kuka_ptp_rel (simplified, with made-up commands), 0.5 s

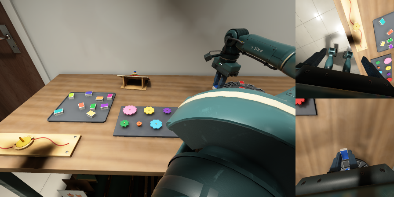R joints 82 122 -79 85 -85 94 -84, 131 -694 67, 1 1 -100, 74 -68 0, 21. L joints 122 10 -98 73 -59 97 -117, 462 4 225, 0 0 -100, 0 -100 0, 110. Torso joints 251. Base. Head -54 37. Camera 80 -70 393, 47 -65 -60, -81 -59 0

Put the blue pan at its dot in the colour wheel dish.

R: PTP_REL {A1 0.03, A2 0.99, A3 -4.13, A4 -10.60, A5 0.36, A6 -3.00, A7 -11.90}
R: GRIP(17.6)
